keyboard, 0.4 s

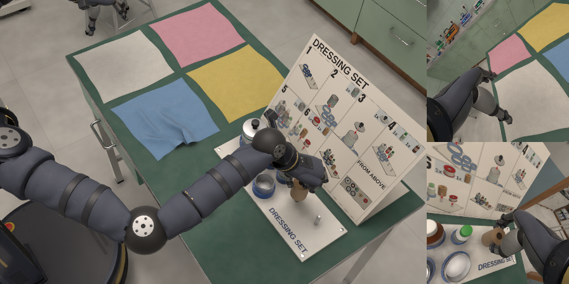R 219 979 568, 0 100 0, 100 0 5, 36, tips 14 19 125, 24 69 125, 6 71 126, -10 43 56, -22 42 51. L -326 917 1093, 0 100 0, -79 0 -61, 96, tips 15 12 123, 21 -106 124, 4 -106 125, -13 -107 122, -28 -104 102. Base. Camera 1895, 0 82 58, 100 0 0

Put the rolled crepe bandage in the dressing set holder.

R> a1 f22 w1 x15
